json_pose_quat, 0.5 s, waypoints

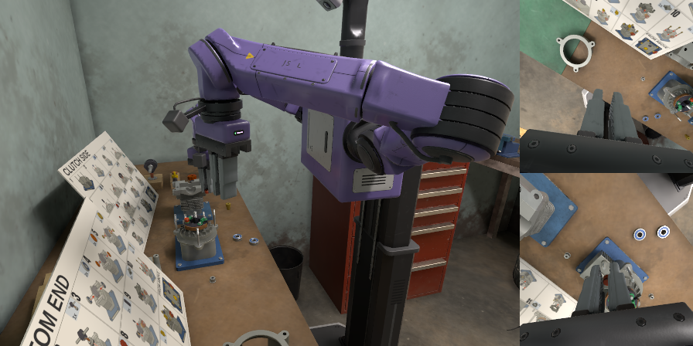R 446 -57 166, -1 -1 -100, -86 52 0, 12. L 421 330 317, 0 0 -100, 48 -88 0, 13. Base. Camera 451 849 534, -16 -93 -34, -98 18 -1
{"right": {"position": [0.446, -0.057, 0.166], "rotation": [0.005, 0.492, -0.870, 0.001], "gripper": 0.012}, "left": {"position": [0.421, 0.330, 0.317], "rotation": [0.001, -0.969, -0.245, -0.002], "gripper": 0.013}, "base": [0.000, 0.000, 0.000]}

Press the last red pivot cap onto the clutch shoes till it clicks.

{"right": {"position": [0.458, 0.026, 0.171], "rotation": [0.002, 0.509, -0.861, -0.002], "gripper": 0.000}, "left": {"rotation": [0.000, -0.970, -0.245, -0.002]}}
